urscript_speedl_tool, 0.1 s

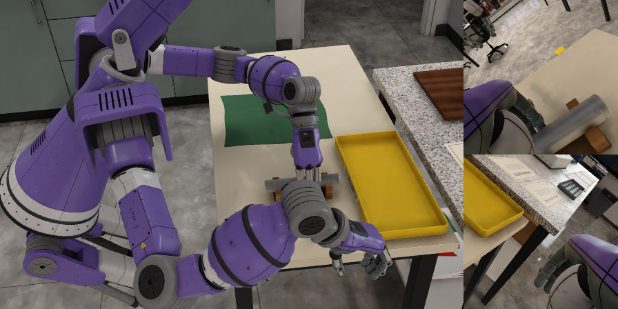R 172 759 615, 0 100 0, 97 0 25, 33, tips 15 23 124, 21 70 125, 4 71 125, -12 72 122. L 111 836 938, 0 100 0, -7 0 100, 28, tips 15 -25 124, 21 -67 126, 4 -68 126, -12 -68 122. Base. Camera 1692, -4 62 79, 100 7 0

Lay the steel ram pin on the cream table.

speedl(in_tool([0.000, 0.000, 0.000, 0.00, 0.00, 0.00]), a=5) # right
rq_move(167) # right
set_thumb([0.000, 0.000, 0.000]) # right
set_index([0.000, 0.000, 0.000]) # right
set_middle([0.000, 0.000, 0.000]) # right
set_ring([0.000, 0.000, 0.000]) # right
speedl(in_tool([0.000, 0.000, 0.000, 0.00, 0.00, 0.00]), a=5) # left
rq_move(232) # left
set_thumb([0.010, -0.093, -0.036]) # left
set_index([-0.005, 0.056, -0.020]) # left
set_middle([0.000, 0.027, -0.011]) # left
set_ring([0.000, 0.013, -0.001]) # left
set_base([0.000, 0.000, 0.00])
